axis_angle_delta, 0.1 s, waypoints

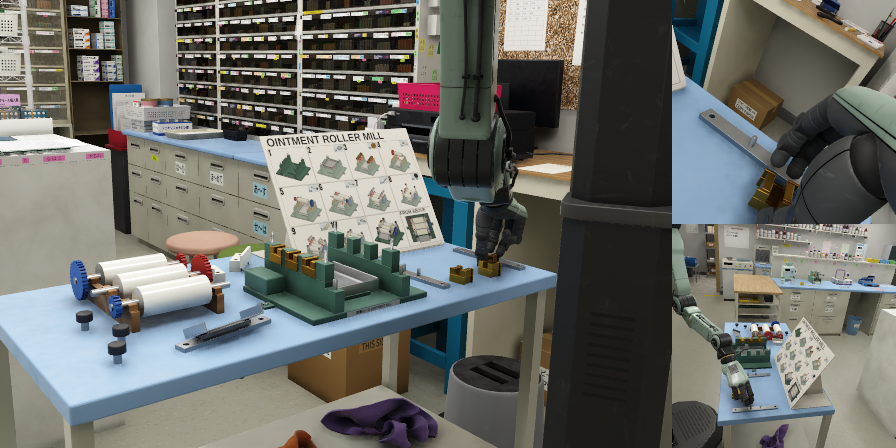R 149 -603 33, 16 -20 -97, -26 -95 15, 41, tips 20 26 149, 31 86 150, 8 86 150, -13 48 79. Base. Camera -135 867 420, 39 -89 -22, -92 -40 2

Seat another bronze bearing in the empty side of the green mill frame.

position: 0.1 0.0 -0.9; rotation: 0.23 0.66 -0.71 0.8; gripper: 4.1; index: 0.0 0.0 0.0; middle: 0.0 0.0 0.0; ring: 0.0 0.0 -0.1
base: 0.0 0.0 0.0
